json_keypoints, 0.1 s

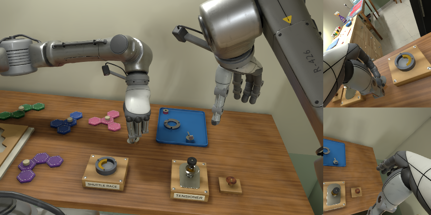R 591 -235 302, 0 0 -100, 100 0 0, 104, tips 9 -10 133, 25 112 135, 7 113 135, -11 113 131. L 560 6 98, -2 -4 -100, 67 74 -5, 0, tips 18 -42 122, 20 -58 124, 7 -48 68, -11 -47 60. Camera 69 -454 639, 67 50 -54, 64 -77 7
{"right": {"points": [591.4, -235.0, 422.4, 529.3, -235.0, 302.6, 653.0, -234.9, 302.3], "thumb": [8.8, -9.9, 133.1], "index": [24.9, 112.2, 134.9], "middle": [6.5, 112.7, 135.4], "ring": [-11.4, 113.1, 131.4]}, "left": {"points": [562.3, 10.9, 217.7, 566.5, 13.1, 97.4, 553.1, -1.6, 98.3], "thumb": [18.3, -42.1, 121.7], "index": [20.2, -58.3, 123.6], "middle": [6.9, -48.0, 67.9], "ring": [-11.1, -46.6, 60.5]}}

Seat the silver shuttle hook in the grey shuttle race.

{"right": {"points": [591.3, -235.0, 422.4, 529.3, -235.0, 302.5, 653.0, -235.0, 302.3]}, "left": {"points": [529.7, 16.7, 217.0, 534.1, 16.2, 96.7, 516.6, 6.2, 97.8], "thumb": [19.2, -50.3, 118.8], "index": [21.3, -49.4, 119.1], "ring": [-11.1, -46.0, 60.8]}}
